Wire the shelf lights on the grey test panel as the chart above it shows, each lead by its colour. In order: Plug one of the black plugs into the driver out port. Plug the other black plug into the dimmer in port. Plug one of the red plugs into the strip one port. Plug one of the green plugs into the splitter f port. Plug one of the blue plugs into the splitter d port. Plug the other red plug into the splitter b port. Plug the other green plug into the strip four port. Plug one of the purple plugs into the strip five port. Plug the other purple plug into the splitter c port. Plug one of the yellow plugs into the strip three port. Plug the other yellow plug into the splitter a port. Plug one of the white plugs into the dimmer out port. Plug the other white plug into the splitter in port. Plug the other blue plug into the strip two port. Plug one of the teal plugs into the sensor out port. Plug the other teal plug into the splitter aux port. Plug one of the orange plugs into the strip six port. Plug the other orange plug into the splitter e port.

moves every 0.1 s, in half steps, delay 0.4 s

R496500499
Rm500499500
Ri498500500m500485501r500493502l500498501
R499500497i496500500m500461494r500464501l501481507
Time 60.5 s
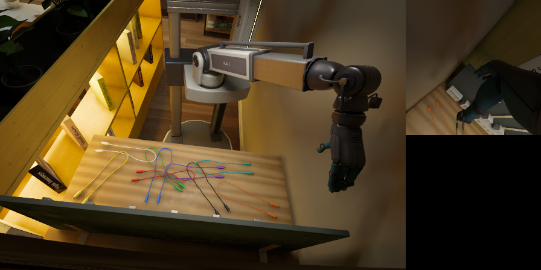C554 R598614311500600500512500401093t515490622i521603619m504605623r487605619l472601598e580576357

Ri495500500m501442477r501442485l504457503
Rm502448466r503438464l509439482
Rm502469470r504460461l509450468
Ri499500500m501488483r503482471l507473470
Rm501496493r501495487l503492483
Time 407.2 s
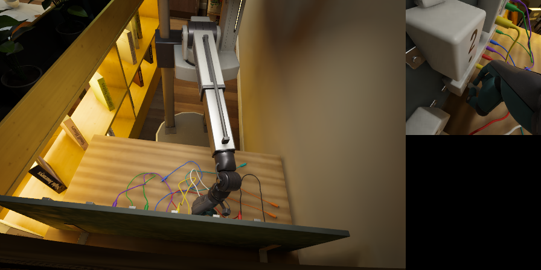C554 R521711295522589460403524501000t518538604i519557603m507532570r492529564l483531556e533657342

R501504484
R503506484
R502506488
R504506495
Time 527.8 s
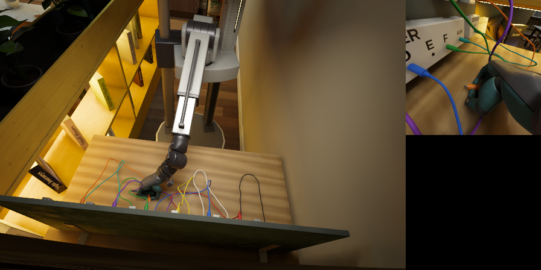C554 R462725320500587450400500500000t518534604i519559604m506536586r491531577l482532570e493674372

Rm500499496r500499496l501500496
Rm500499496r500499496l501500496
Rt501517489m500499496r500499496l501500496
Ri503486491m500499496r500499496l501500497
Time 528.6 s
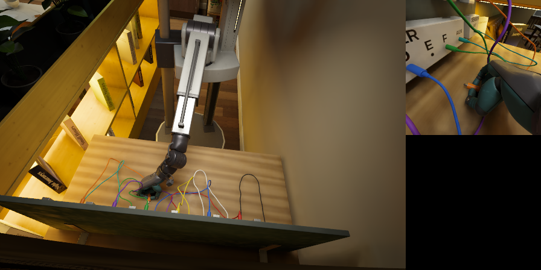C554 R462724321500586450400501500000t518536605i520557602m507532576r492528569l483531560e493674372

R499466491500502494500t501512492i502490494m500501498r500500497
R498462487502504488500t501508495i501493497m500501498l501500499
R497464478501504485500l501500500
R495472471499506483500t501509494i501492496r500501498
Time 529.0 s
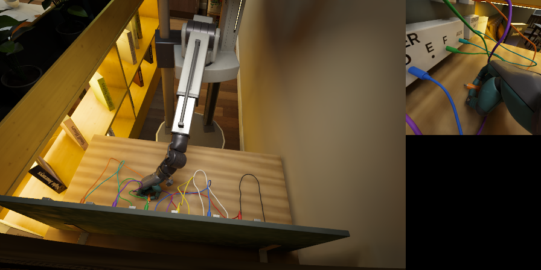C554 R462723320501586449400502501000t517536605i519556603m507532572r492528566l483531557e492673372

R495480465499506483500t501511493i502490494
R496486463501504485500t501513492i502488493
R496492463501504490500t502514490i503487491
R496496467502502494500t502516489i503486490
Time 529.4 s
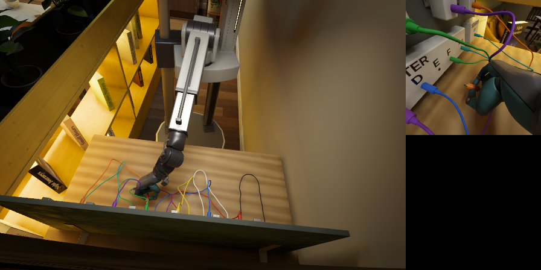C554 R462715317507586449401511504000t518536606i519557604m507533570r492528564l483531556e490665369

R496498475501500496500t502515490i501487491
R497500484t501510494i501492496m500500499
R499500491t501509494
hold
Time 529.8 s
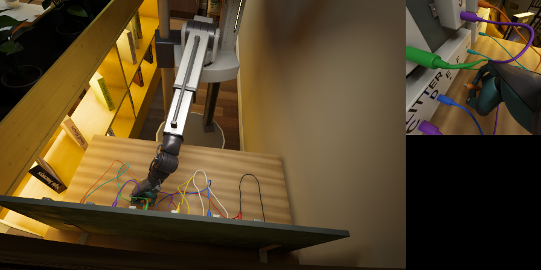C554 R461712309514585450402520507000t517536605i520557603m507533570r492529564l483531556e486660360

Rt501509494
hold
hold
R499500496500502500500
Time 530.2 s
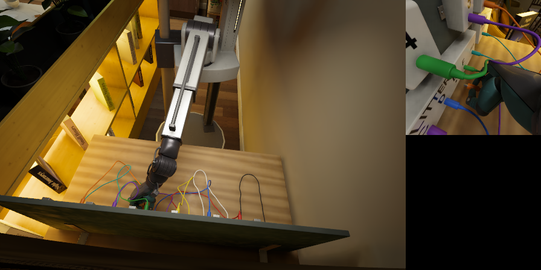C554 R461712306515585450403521507000t517536605i519557604m507533570r492529564l483531556e485660356

R498500487502506501500
R498500482504506501500
R498502482
R498502487502502501500
R500500494
hold
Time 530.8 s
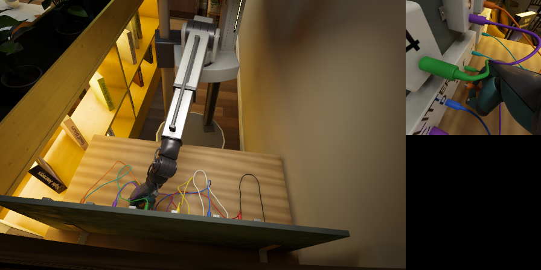C554 R461712305514585450403521509000t517535605i519557604m507533570r492529564l483531556e485660355

hold
R499502496
R498502493
R499502491
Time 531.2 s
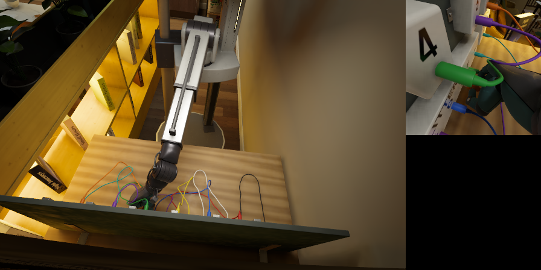C554 R460712302512586451403520512000t517535605i519557604m507533570r492529564l483531556e486660351

R499502491t501511493i502490494
R497502491t501512492i502489493
R498504489t502514491i503488492
Rt502515490i503487491
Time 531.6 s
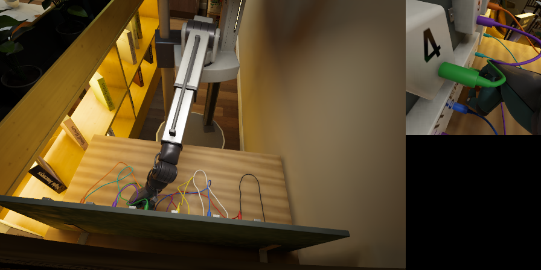C554 R460712302512586451403520512000t517535605i519557604m507533570r492529564l483531556e486660350

Rt502517488i502486490
Rt503518488i504485490
Ri503485490
hold
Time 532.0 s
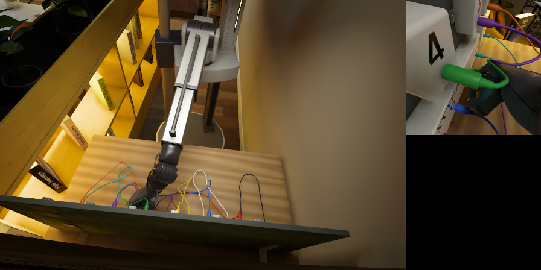C554 R460712301511586450403520513000t517536605i520557603m507533570r492529564l483531556e486660349

R501502492503498499500
R501502492504502499500
R501502492504504499500
R501500492504502501500
R501500492504500501500
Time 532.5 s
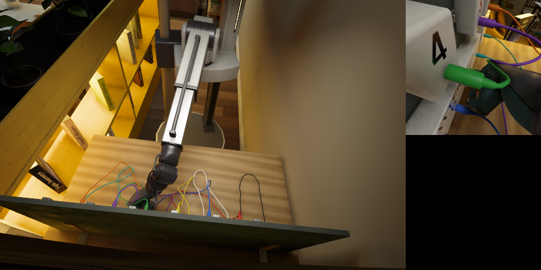C554 R460712301511586451403520513000t517536605i519556603m507532569r492529564l483531556e486660349

hold
hold
Rt504520486i504483488
Rt504522484i504481486
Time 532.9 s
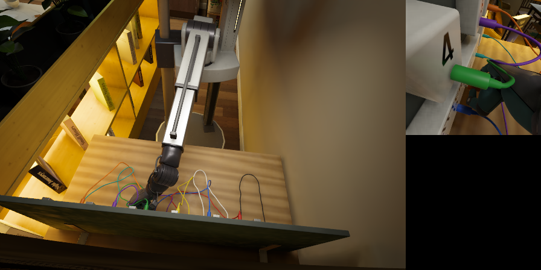C554 R460712300509588452403518516000t516536605i520556603m507532570r492529564l483531556e487660347

R501500492t504523483i504481485
R501500490498500499500
R500502487
R500502487496498499500
